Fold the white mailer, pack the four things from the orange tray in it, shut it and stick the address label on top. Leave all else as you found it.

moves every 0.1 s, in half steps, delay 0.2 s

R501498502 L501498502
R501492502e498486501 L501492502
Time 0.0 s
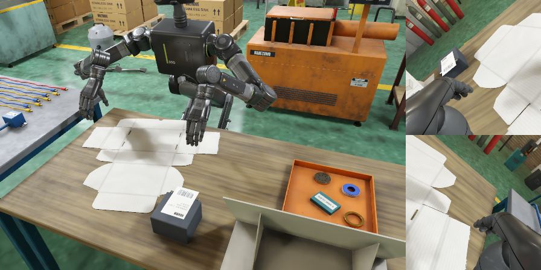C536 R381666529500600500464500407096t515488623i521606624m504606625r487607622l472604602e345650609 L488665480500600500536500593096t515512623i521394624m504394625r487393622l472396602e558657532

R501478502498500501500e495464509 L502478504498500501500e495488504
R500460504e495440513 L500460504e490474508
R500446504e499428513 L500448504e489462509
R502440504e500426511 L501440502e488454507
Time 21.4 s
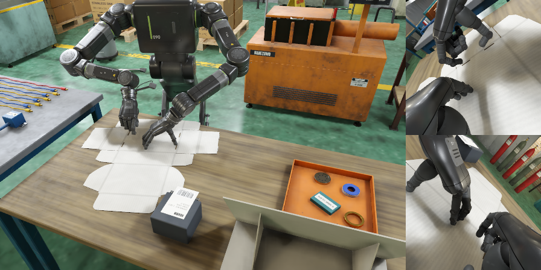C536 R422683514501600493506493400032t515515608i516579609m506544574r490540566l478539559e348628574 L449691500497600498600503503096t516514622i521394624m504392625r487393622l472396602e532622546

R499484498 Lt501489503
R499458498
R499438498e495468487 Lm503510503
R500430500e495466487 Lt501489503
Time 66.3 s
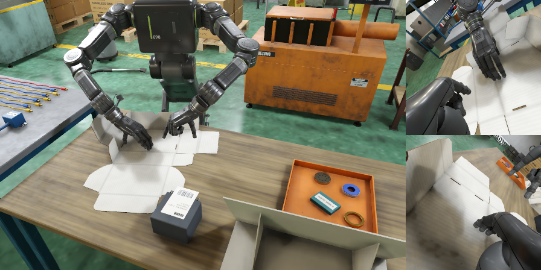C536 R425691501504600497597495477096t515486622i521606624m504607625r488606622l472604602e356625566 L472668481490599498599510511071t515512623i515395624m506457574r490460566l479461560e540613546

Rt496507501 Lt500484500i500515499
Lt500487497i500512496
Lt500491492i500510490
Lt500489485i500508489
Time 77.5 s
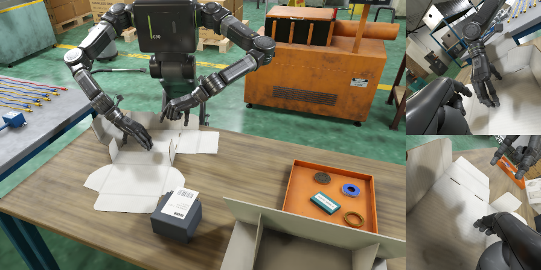C536 R425691501504600497597495476096t515486622i521606624m504606625r488606622l472604602e356625566 L468663506462592493590538520061t515505625i515402625m506456574r490460566l479461560e565618566

L538488594497516525500
L530502596499512518500
L521520589500508511500
L511544558
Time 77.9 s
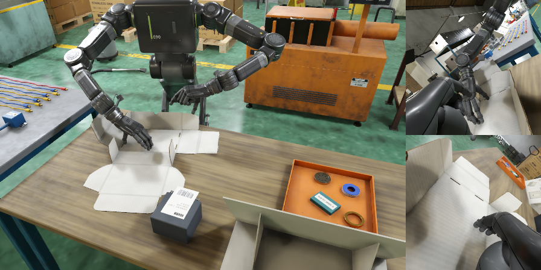C536 R425691501504600497597495476096t515486622i521606624m504606625r488606622l472604602e356625566 L475660527446584494583554508061t515505625i515402625m506456574r490460566l479461560e576619583

L503562524501502502500
L497570499
L494564481e481534490
L493544457e475528476
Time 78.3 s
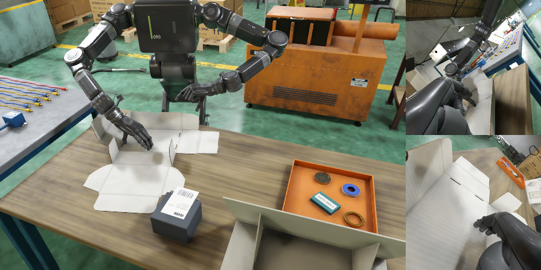C536 R425691501504600497597495476096t515486622i521606624m504606625r488606622l472604602e356626566 L477669538443582495582557506061t515505625i515402625m506456574r490460566l479461560e577623589

L492522438e471522466
L490508428e469520461
L486502428e466518458
L476502430e462516455
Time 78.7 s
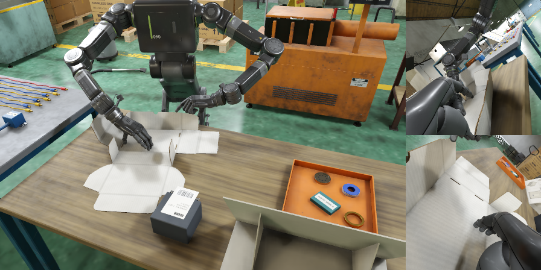C536 R425691501504600497597495476096t515486622i521606624m504606625r488606622l472604602e356625566 L476677529443582496581558506061t515505625i515402625m506456574r490460566l479461560e571629582

L462500433e457516453
L448500446t498500499e453516454
L436500459e453514459
L430500477e458512465
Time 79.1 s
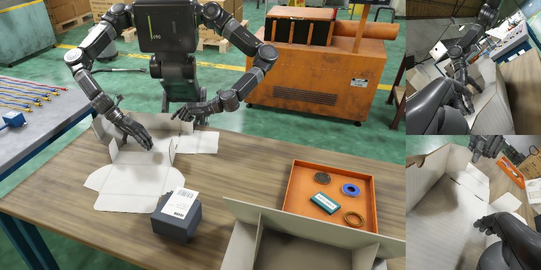C536 R425691501504600497597495476096t515486622i521606624m504606625r488606622l472604602e356625566 L471677515443582496582557506061t516505625i515402625m506456574r490460566l479461560e562632572

L428500493t498499500e463510472
L431502511e473508481
L436500524t498498501e480506489
Rm501484502 L448502536e491506495
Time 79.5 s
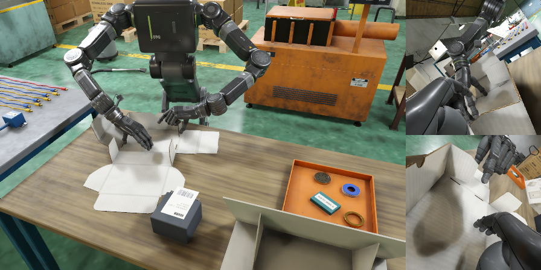C536 R425691501504600497597495476096t515486622i521606624m504606625r488606622l472604602e356625566 L456677512443582496582557506062t515506624i515402625m506456574r490460566l479461560e554634566

L458500541t500497501e500502500
L472502544e507500506
Rm501484503 L482500540e509498507
L491502525t502498500
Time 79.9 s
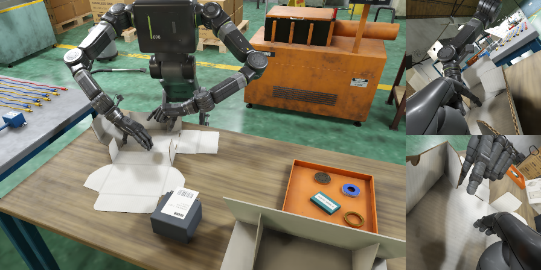C536 R425691501504600497597496476096t515485622i521606624m504606625r488606622l472604602e356625566 L446677520443582495582557506061t513505624i515402625m506456574r490460566l479461560e554635565

L495500509
hold
Lt502500500
hold
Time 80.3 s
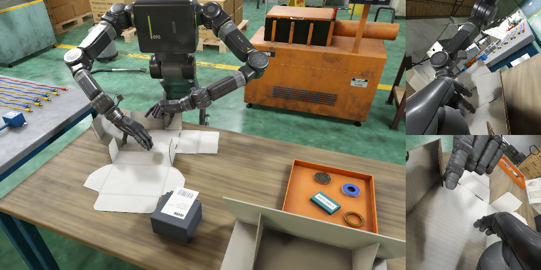C536 R425691501504600497597496476096t515486622i521606624m504606625r488606622l472604602e356625566 L444677525443582495582557506059t514504624i515402625m506456574r490460566l479461560e555635566

Lt503500500
Rm501484504
L497500497t502501500
Lt502501501
hold
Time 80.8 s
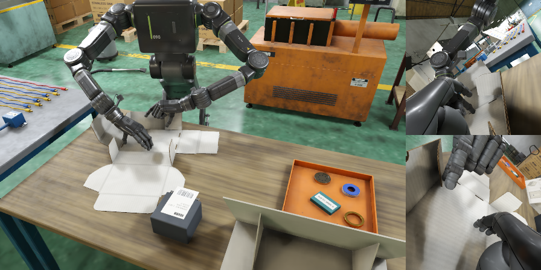C536 R425691501504600497597496476096t515486622i521606624m504607625r488606622l472604602e356625566 L444677525443582495582557506059t515504624i515402625m506456574r490460566l479461560e554635566

L500502496
hold
Lt500500499
hold
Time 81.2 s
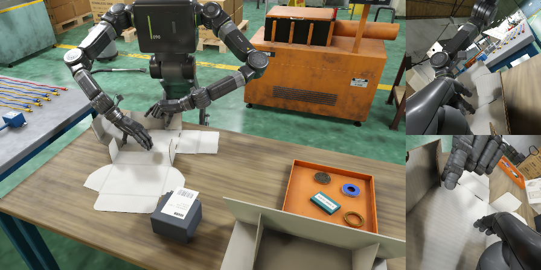C536 R425691501504600497597495476096t515486622i521606624m504606625r488606622l472604602e356625566 L444677525443582495582557506060t516505625i515402625m506456574r490460566l479461560e554635566

hold
Lt500501500
Lt500501500
hold
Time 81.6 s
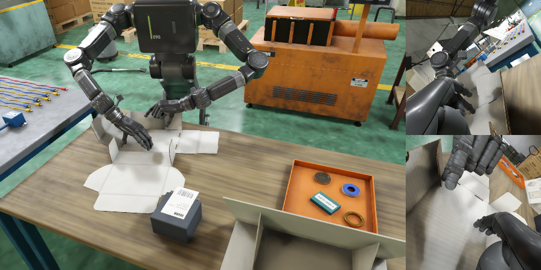C536 R425691501504600497597495476096t515486622i521606624m504606625r488606622l472604602e356625566 L444677525443582495582557506061t515505624i515402625m506456574r490460566l479461560e554635566

Lt500501500
Rm501484503
hold
Lt499500500
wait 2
Rm500484502
Lt501500500
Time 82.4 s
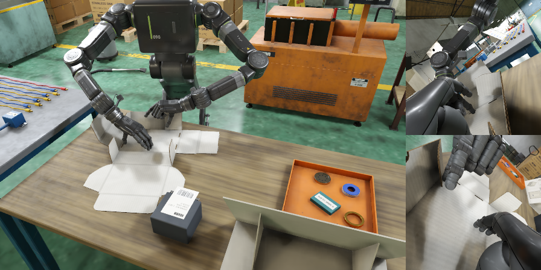C536 R425691501504600497597495476096t515486622i521606624m504606625r488606622l472604602e356625566 L444677525443582495582557506061t514505624i515402625m506456574r490460566l479461560e554635566

hold
Rm501484503
Lt501500500
hold
hold
hold
hold
Lt502499500
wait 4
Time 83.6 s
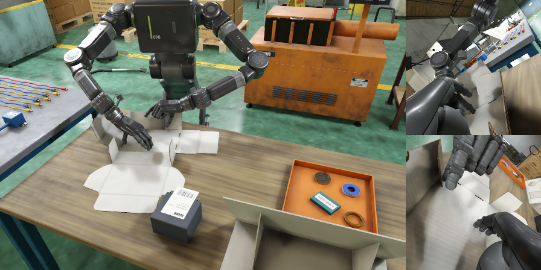C536 R425691501504600497597496477096t515486622i521606624m504607625r488606622l472604602e356625566 L444677525443582495582557506060t515505624i515402625m506456574r490460566l479461560e554635566

hold
hold
Lt501500500
Rm501484504
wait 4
Rm501484503 Lt500500501
hold
hold
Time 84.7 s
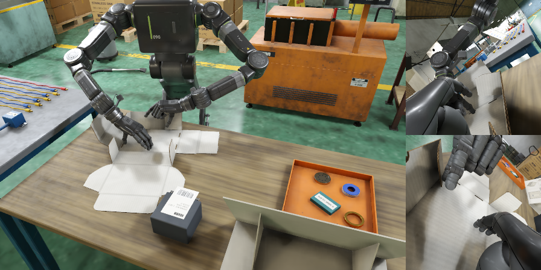C536 R425691501504600497597495476096t515486622i521606624m504606626r488606622l472604602e356625566 L444677525443582495582557506061t515505624i515402625m506456574r490460566l479461560e554635566

hold
hold
L508500471t500497499i500507500
L519500447t500492499i500512494
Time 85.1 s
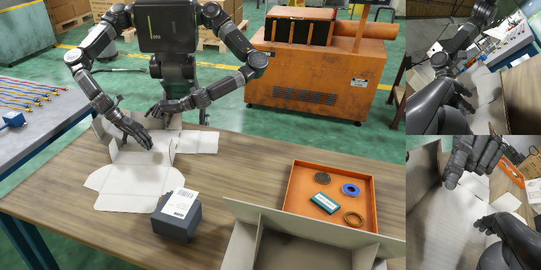C536 R425691501504600497597495476096t515486622i521606624m504606626r488606622l472604602e356625566 L444677525443582495582557506061t515505625i515402625m506456574r490460566l479461560e554635566

Rm501484502 L537502437t500491497i500512490
L553502444t500491493i500511485
L567502458t501489486i500504493e519492510
L573502472502498499500t501491488i500502497e528486515
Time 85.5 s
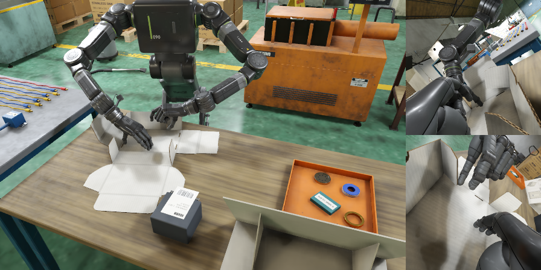C536 R425691501504600497597495476096t515486622i521606624m504606625r488606622l472604602e356625566 L451677514443582495582557506042t515494622i515418615m506456574r490460566l479461560e554636566

Rm501484503 L576506475501494493500t500493500i501507497m500500499r500500499l500500499e535478516
L578512475502490484500t499501500i500501497m500500501r500500501l500501500e533470512
L577516473502488480500t499499498i500500501m500500501r500500501l501500500e532466509
L577516471504488479500t500493495i500504501m500500498r500500498l500500499
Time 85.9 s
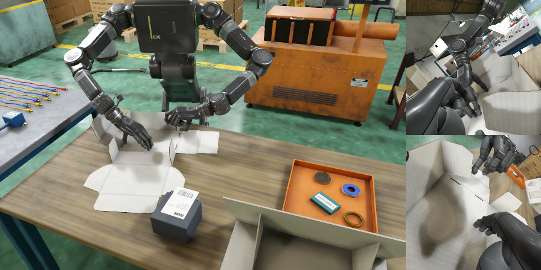C536 R425691501504600497597496476096t515486622i521606624m504607625r488606622l472604602e356625566 L468678509447585494584553510030t516485615i516424609m506456574r490460565l479461559e560631569

L577516471504488479500t501486495i502511498l501500497
L573514472504488479500t501489497i502510497m500500497r500500497l501500497
L567518473504486477500t500507499i499493499m500500502r500500502l500500502
L559522476505486476500t500511500r500500502l500500502
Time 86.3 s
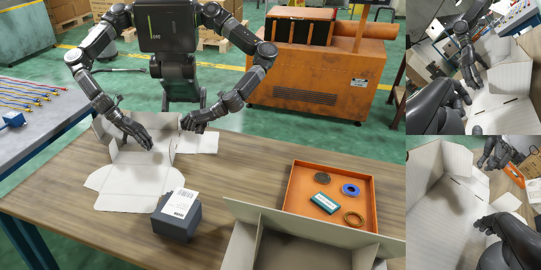C536 R425691501504600497597496476096t515486622i521606624m504606625r488606622l472604602e356625566 L485682504461592492590539519015t516474609i517431609m506456572r490460564l479461557e565625570

L554522478507488475500r500500502
L551522477507488475500l500500501e504472488
L551522477507488475500
L549524478507488475500
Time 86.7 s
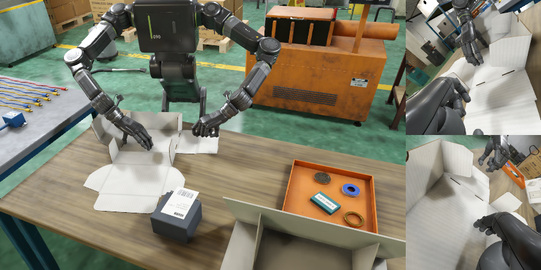C536 R425691501504600497597496476096t515486622i521606624m504606625r488606622l472604602e356625566 L498686500478597494593522529031t516485609i516421609m506456574r490460566l479461559e567620570

L531532485504492483500
Rm501484504 L508538493
L497534499
L495524498
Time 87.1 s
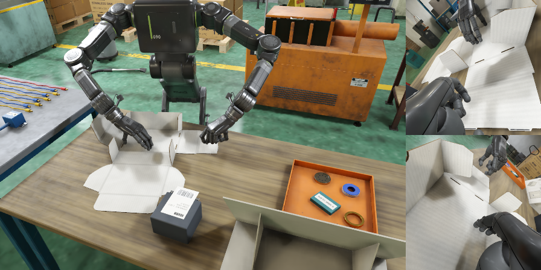C536 R425691501504600497597496476096t515486622i521606624m504606625r488606622l472604602e356625566 L505693498490599496593510535031t516485608i516421609m506456574r490460566l478461560e566619568

L495514498
Rm501484503 L489512500t499501501
L477512501
L466512501
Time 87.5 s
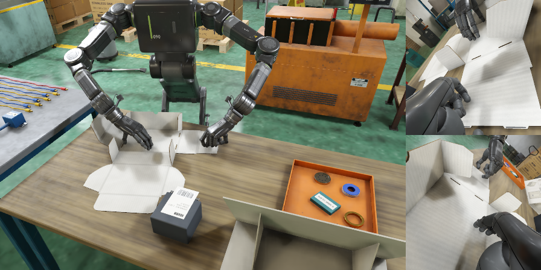C536 R425691501504600497597495476096t515486622i521606624m504607626r488606622l472604602e356625566 L505695498491599495593510535031t515485607i516421609m506456574r490460566l478461560e566620568

L473512502
L479510502t502500501
Rt498507501 L486504502
Rm501485502 L487494501t504498501
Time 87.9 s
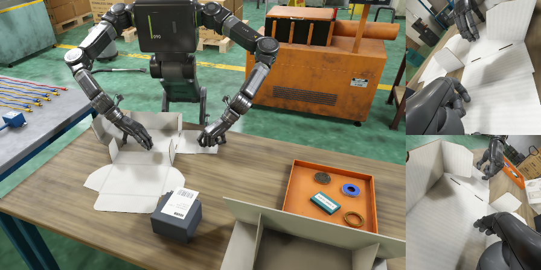C536 R425691501504600497597495476096t515485622i521606624m504606626r488606622l472604602e356626566 L503695498492600495593509536034t513488608i516421609m506456574r490460566l478461560e565620567

L489486500t505497501
L489478500
L487474501t505495498e506482498
L484472502t505495498
